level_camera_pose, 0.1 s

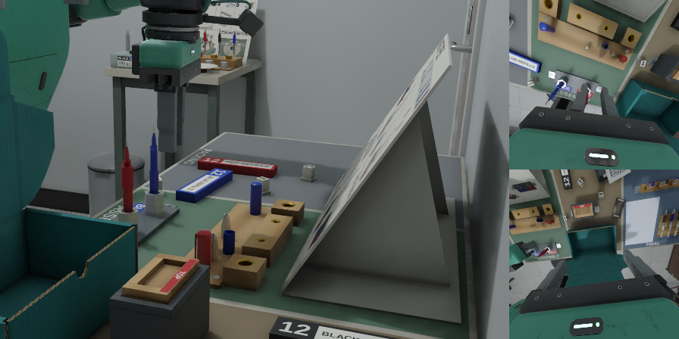R -171 16 528, 0 100 0, -25 0 -97, 110. L -95 192 768, -1 100 0, -13 0 -99, 26. Camera 1156, 1 28 96, 100 -4 0
R457504382500600500475500403110 L476548442499600500487500401026

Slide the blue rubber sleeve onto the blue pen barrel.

R457504382500600500476500403110 L487556438500600500500500400026
